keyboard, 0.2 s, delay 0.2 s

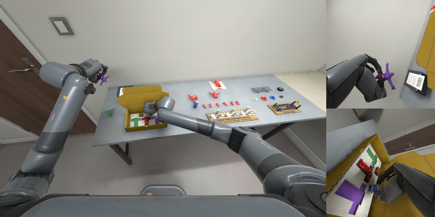R -85 596 471, -1 86 51, -100 -4 5, 8, tips 17 29 123, 25 62 125, 6 45 64, -13 42 57. L -326 326 493, -23 82 53, -40 41 -82, 9, tips 17 -28 108, 25 -62 109, 6 -45 64, -14 -43 56. Base. Head 0 50. Camera 645, 0 77 64, 100 0 0

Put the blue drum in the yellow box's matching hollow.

R> x8 L> x9
